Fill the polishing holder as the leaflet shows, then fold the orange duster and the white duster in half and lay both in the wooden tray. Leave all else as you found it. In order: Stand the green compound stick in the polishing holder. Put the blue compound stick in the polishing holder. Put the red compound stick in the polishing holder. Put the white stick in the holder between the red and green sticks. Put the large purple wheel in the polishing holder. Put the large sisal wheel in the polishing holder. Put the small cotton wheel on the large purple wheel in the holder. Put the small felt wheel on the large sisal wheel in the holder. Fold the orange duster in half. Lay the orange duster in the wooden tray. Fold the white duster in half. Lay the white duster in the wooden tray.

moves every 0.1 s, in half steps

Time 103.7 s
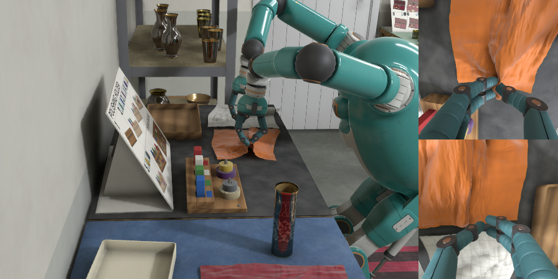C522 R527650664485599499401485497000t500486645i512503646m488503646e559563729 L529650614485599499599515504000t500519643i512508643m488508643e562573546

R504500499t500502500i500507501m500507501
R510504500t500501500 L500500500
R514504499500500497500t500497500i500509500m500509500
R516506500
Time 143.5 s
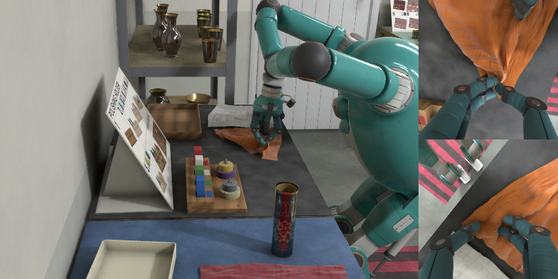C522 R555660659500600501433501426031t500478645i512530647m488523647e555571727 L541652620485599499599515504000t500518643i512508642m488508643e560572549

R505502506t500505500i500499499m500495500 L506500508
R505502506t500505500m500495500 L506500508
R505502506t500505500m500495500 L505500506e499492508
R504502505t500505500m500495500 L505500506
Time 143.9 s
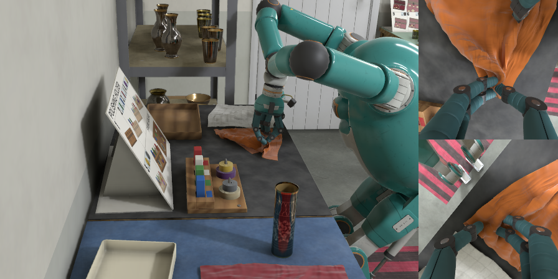C522 R556660660501600501433501426023t500484645i512530646m488518647e555571727 L543652622485599499599515504000t500518643i512508642m488508643e559572551

R504502505t500505500m500494500 L505500506
R504502505t500505500 L505500506
R505502506t500505500m500498499 L504500505
Rt500505500
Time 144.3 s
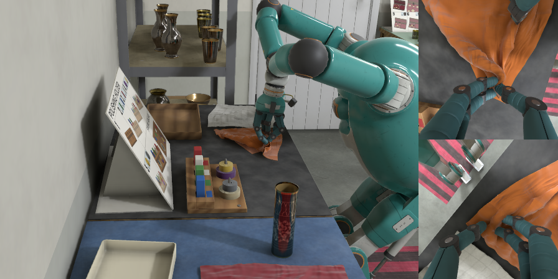C522 R556659660500600501433501426016t500489646i512530646m488516647e555571728 L544652623485599499599515504000t500518643i512508642m488508643e559571552

R504502505t500505500
R504502505t500505500
Rt500505500
Rt500505500
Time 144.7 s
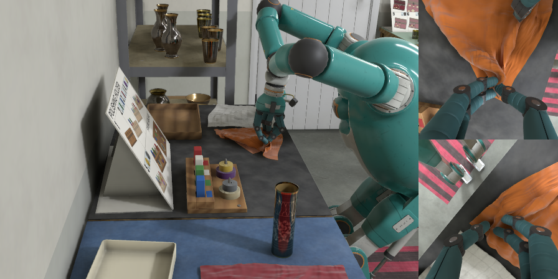C522 R557660661501600501433502426010t500495646i512530646m488516647e555571729 L544652623485599499599515504000t500518643i512508642m488508643e559571552

Rt500506497i500495499m500495498
R499502498t500517490i500485497m500485495
Rt500525482i500477493m500477490
Rt500523483i500478493m500478490
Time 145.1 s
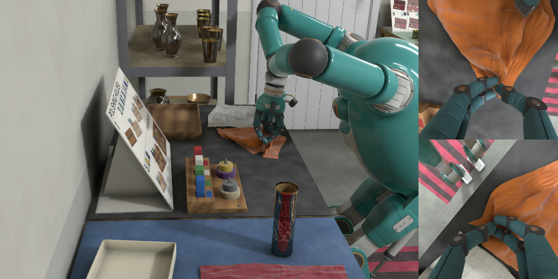C522 R557660661501600501433502426000t500505640i512515643m488510645e555571728 L544652623485599499599515504000t500518643i512508642m488508643e559571552

Rt500520486m500479490
Ri500490497
hold
Rt500521485i500490496m500478489
R499494498m500477489
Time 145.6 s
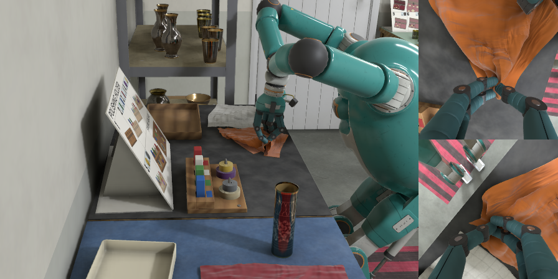C522 R557660661501600501433502426000t500506641i512512642m488510645e555571729 L544652623485599499599515504000t500518643i512508642m488508643e559571552

R499486498
R500480500t500516488i500490496
R500480503t500514489i500489496m500487494
R500486503
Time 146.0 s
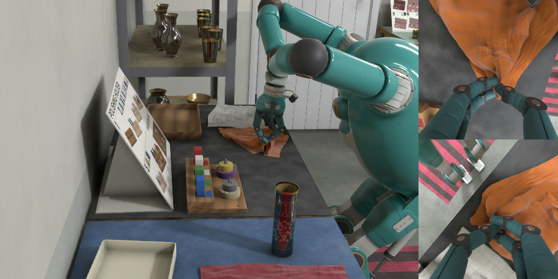C522 R557656661501600501433501426000t500511639i512511642m488500642e556569730 L544652623485599499599515504000t500518643i512508642m488508643e559571552

hold
Rt500511490i500488496m500486493
hold
Rt500509492i500490497m500488494
Rt500504495i500495499m500493497
R500496500t500499498i500501500m500497499
R500490500t500494502i500505502m500502502
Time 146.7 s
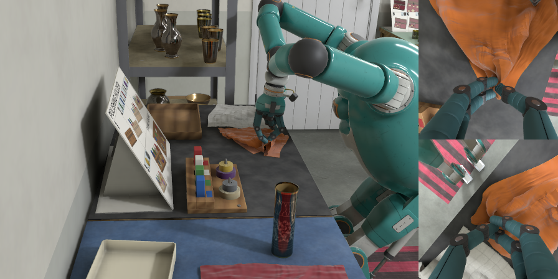C522 R557655662501600501433502426000t500508639i512511643m488499642e557569730 L544652623485599499599515504000t500518643i512508642m488508643e559571552

R500486500t500489504i500511503m500508504
R500486500
R500490500t500490504m500510505
Ri500503501
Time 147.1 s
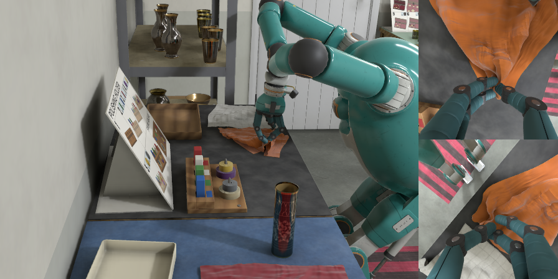C522 R557652661501600501433501426000t500504639i512520646m488496642e557568730 L544652623485599499599515504000t500518643i512508642m488508643e559571552

hold
Rt500488505i500497501m500511507
hold
R501500502498492501500t500483504i500489500m500517506
R504500502494480505500t500484504m500519507
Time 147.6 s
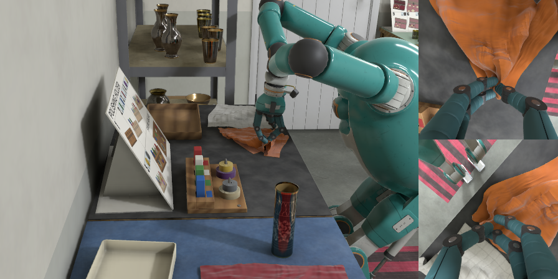C522 R557652662500600500436500423000t500499639i512515647m488496643e557568731 L544652623485599499599515504000t500518643i512508642m488508643e559571552

R508502504491472508500t500483504i500495500m500520506
R508502504491468508500t500484504
R507502505489468506500t500490502i500502500m500512502
R507502505488468504500t500497501m500504500
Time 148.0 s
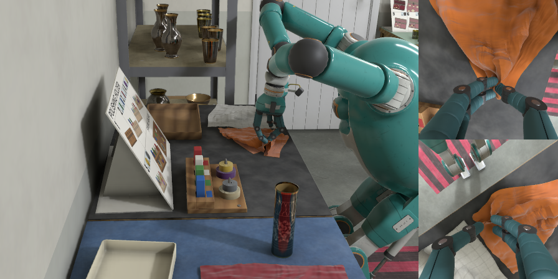C522 R559653662496600492456491411013t500483643i512513647m488515649e559569736 L544652623485599499599515504000t500518643i512508642m488508643e559571552

R507500502488468504500t500498501i500503500m500503499e511504532
R507500502488468504500t500499501m500501499
R508502504488466504500t500498501i500504500m500502499
R507502505487466503500
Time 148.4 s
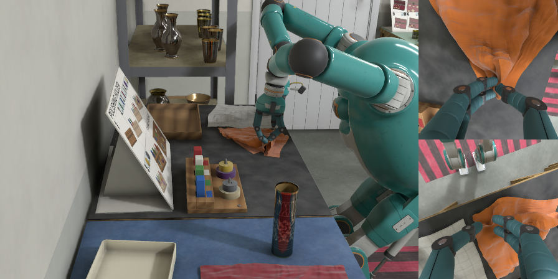C522 R560653663496598481480481404018t500481644i512516647m488517648e561571743 L544652623485599499599515504000t500518643i512508642m488508643e559571552

R505504503488468502500t500497501i500504500m500503499
R505508503488470502500
R505510503490476500500
R503514503494488499500t500500501
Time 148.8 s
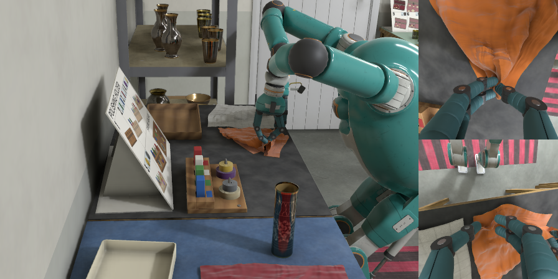C522 R561655663500596473499473404023t500479645i512519647m488520647e563576750 L544652623485599499599515504000t500518643i512508642m488508643e559571552

R500518500t500501500
R499518498500498500500t500501500m500499500
R500512500
hold
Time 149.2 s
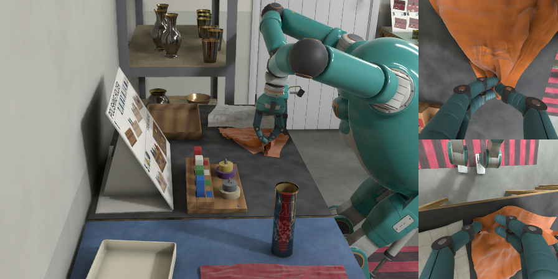C522 R561658663500596473500473404022t500480645i512519647m488519647e562578750 L544652623485599499599515504000t500518643i512508642m488508643e559571552

R500502500
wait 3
R501504502
R503508500
R503510500
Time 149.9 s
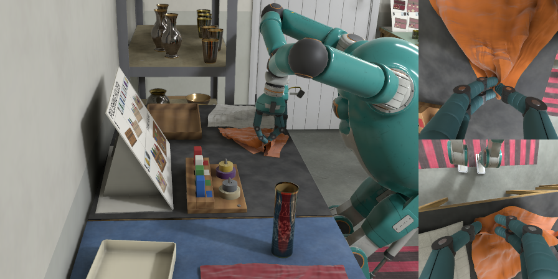C522 R561658663500596473500473404021t500480645i512519647m488519647e562579750 L544652623485599499599515504000t500518643i512508642m488508643e559571552

R502512499
R502512499
hold
Rt500498502
Rt500497502
hold
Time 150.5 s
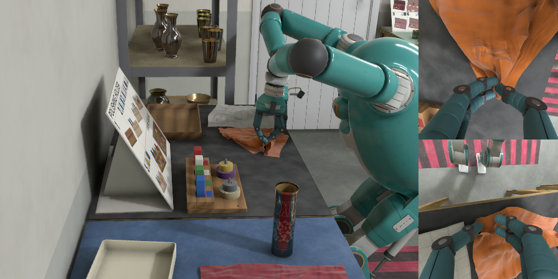C522 R561659664500596474500474404020t500482644i512519647m488519647e562579750 L544652623485599499599515504000t500518643i512508642m488508643e559571552

R506510498e499500498
R510510497t500496503
R516510497
R519510498t500496503
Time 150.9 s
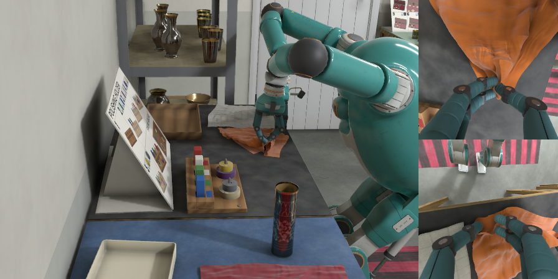C522 R562659664499596474501474404019t500482645i512519647m488519647e562578749 L544652623485599499599515504000t500518643i512508642m488508643e559571552

R520510499t500495502
R521510501t500494502
R521510501
R520510499t500493502
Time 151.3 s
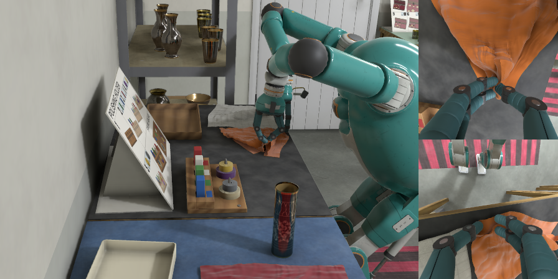C522 R565659664499596473501473404019t500482645i512519647m488519647e562578750 L544652623485599499599515504000t500518643i512508642m488508643e559571552

R517510499
R518510501
Rt500492503
hold
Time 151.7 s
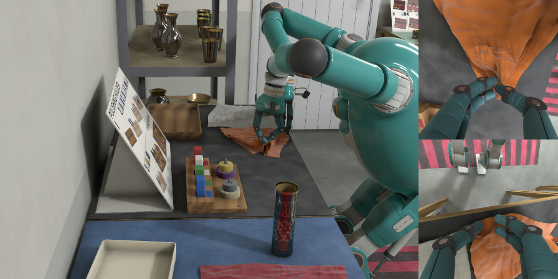C522 R566659664498596473501473404020t500482645i512519647m488519647e562578749 L544652623485599499599515504000t500518643i512508642m488508643e559571552

hold
R513512503t500491503
hold
R513514503
R511518501t500490503
R511520501
R511522501t500489503
R516522500t500488503
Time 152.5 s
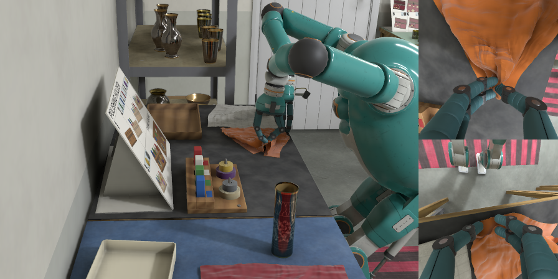C522 R566659664498596473501473404018t500483644i512519647m488519647e562578749 L544652623485599499599515504000t500518643i512508642m488508643e559571552

R520520499t500487504
R524520501t500486504
R528520500
R532520502t500486505
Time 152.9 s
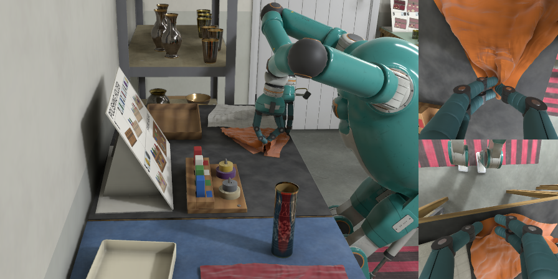C522 R566659664497596473502473404020t500482644i512519647m488519647e561578749 L543652623485599499599515504000t500518643i512508642m488508643e559571552

R535520502t500486505
R538520503t500485505
R541522503
R537522504
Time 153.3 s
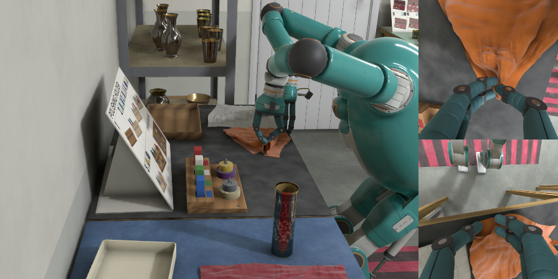C522 R568659664496596473502473404020t500482644i512519647m488519647e561578749 L543652623485599499599515504000t500518643i512508642m488508643e559571552

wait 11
Rt500484505
hold
hold
hold
hold
hold
hold
hold
hold
hold
hold
R538524500e501450466
R540524501e514386432
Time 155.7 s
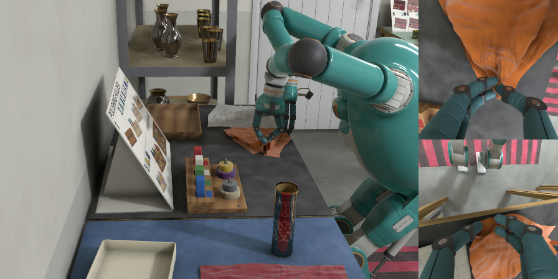C522 R568659663496596473502473404020t500481645i512519647m488519647e562572747 L543652623485599499599515504000t500518643i512508642m488508643e559571552

R544526500498500488500t500485504e528364401
R541524506498502488500e541370379
Re538404382
R532522508500506490500e529440402
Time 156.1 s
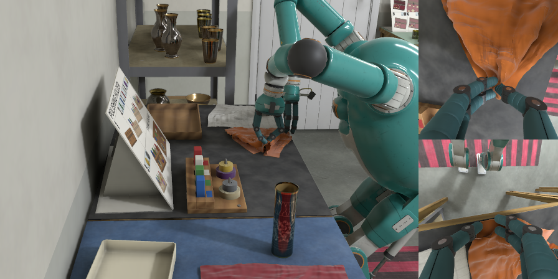C522 R570659663497596473503473404019t500482644i512519647m488519647e573543725 L543652623485599499599515504000t500518643i512508642m488508643e559571552

Re510478443
R529520507500504490500
hold
hold
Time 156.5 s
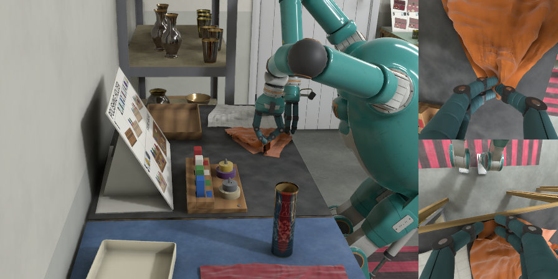C522 R570659664497596473502474404017t500484643i512519647m488519647e576539718 L543652623485599499599515504000t500518643i512508642m488508643e559571552

R531516503499502483500t500481506e474528521
R531516503500502474500e459550554
R518512503501504476500e460556555
R504498499503502482500t500505499e475546551
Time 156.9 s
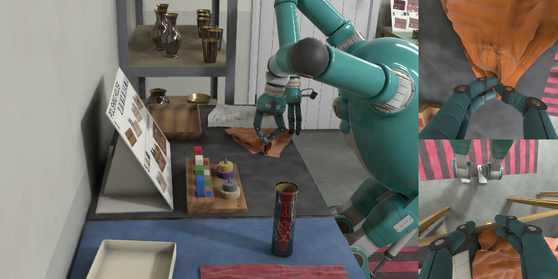C522 R575661664508596474498474403035t500467649i512519647m488519647e570546726 L544652623485599499599515504000t500518643i512508642m488508643e559571552

R504492499505500483500t500512497
R502486499506500488500t500512497e487530531
R502478499502500493500t500507498e495520532
R500472500e503516536
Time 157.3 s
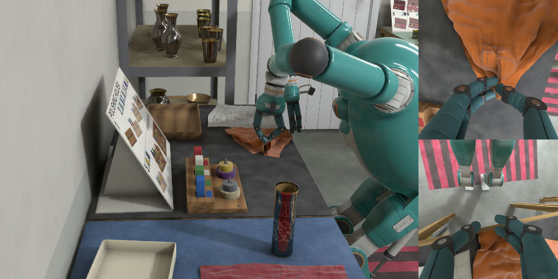C522 R575658664517596478496478403023t500479646i512519647m488519647e568553734 L544652623485599499599515504000t500518643i512508642m488508643e559571552

R500470500e508510532
R500472500e507506525
R500484500
R500496500
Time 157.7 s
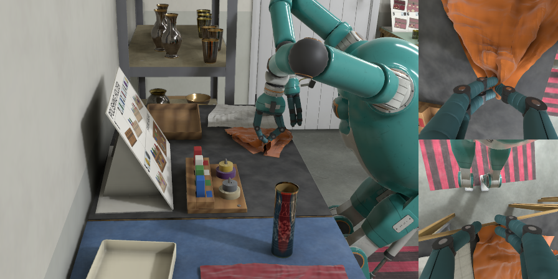C522 R575652664517596477496478403022t500480646i512519647m488519647e569554739 L544652623485599499599515504000t500518643i512508642m488508643e559571552

hold
hold
R495502509505498496500
R492504519511498491500e489520509
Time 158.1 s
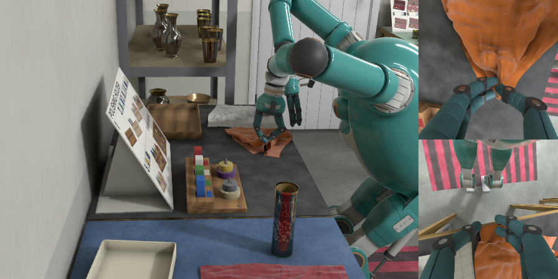C522 R575652666519596480496480402022t500480646i512519647m488519647e569555739 L544652623485599499599515504000t500518643i512508642m488508643e559571552

R492504522512498490500e488524510
R491504520511498491500e489522509
R494502512e495512507
Re498504501
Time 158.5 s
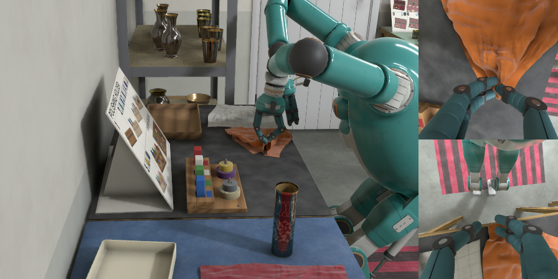C522 R573653669524596486497486401022t500480646i512519647m488519647e567559741 L544652623485599499599515504000t500518643i512508642m488508643e559571552

hold
hold
L494502489
L488502479
L484502474
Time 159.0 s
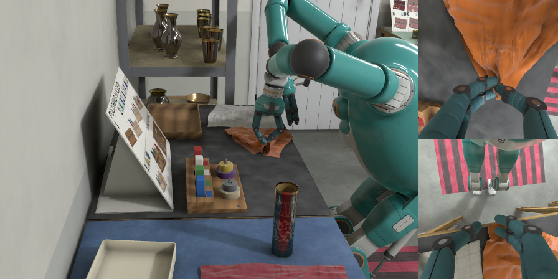C522 R574653669524596486497486401022t500480646i512519647m488519647e567559741 L542652621485599499599515504000t500518643i512508642m488508643e560572550

L483502475
L484502477
L486502476
L484502474
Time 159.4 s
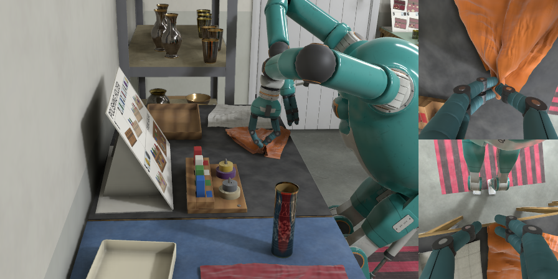C522 R574653669524596486497486401022t500480646i512519647m488519647e567559741 L539653616485599499599515504000t500518643i512508642m488508643e563573545

L484502474
L486502476
L487502477
L492502486
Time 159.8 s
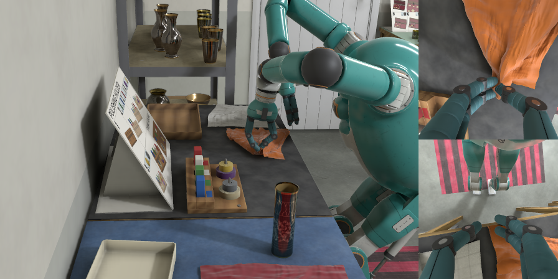C522 R574653669524596486497486401022t500480646i512519647m488519647e567559741 L536653611485599500599515504000t500519643i512508642m488508643e565574541

hold
hold
R491502489494502502500 L506502508
R481502477488502504500 L514502517
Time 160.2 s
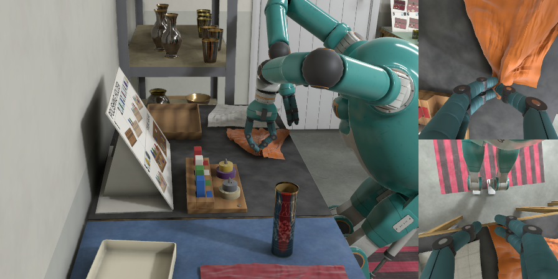C522 R573653668523596484496485401022t500480646i512519647m488519647e567559741 L536653611485599500599515504000t500519643i512508643m488508643e565575541

R477504472487502506500 L518502522
R479506474487504506500 L519504523e488490520
R485510481491502505500 L518504522
R491514489494502502500 L515502519
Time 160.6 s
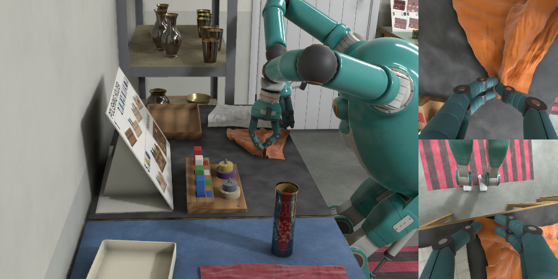C522 R568654663519595475495476403022t500480646i512519647m488519647e565561741 L540654615485599499599515504000t500518643i512508642m488508643e563573545

R496518495 L509502511
R500518500
R500510500 L501500502
hold
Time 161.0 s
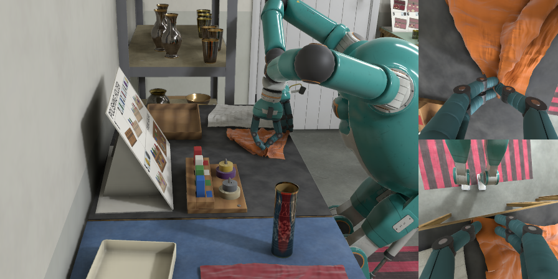C522 R568658662519595474495475403022t500480646i512519647m488519647e564563740 L541654617485599499599515504000t500518643i512508642m488508643e562573546

hold
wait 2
R500504500
R500510500
R500512500
